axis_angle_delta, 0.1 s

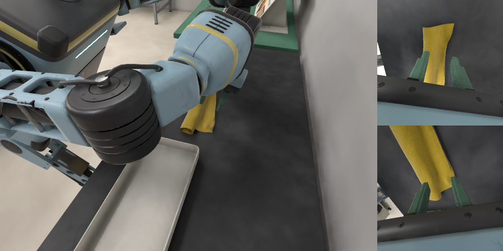R 508 -40 73, -19 4 -98, 96 -20 -19, 40. L 520 155 98, -18 3 -98, 96 -21 -18, 40. Camera 522 -499 444, -11 69 -71, 98 17 1

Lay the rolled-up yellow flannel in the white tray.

right position: -1.1 3.3 0.0; rotation: -0.26 -0.97 0.00 3.6
left position: -1.3 3.8 2.0; rotation: -0.13 -0.99 -0.01 3.4
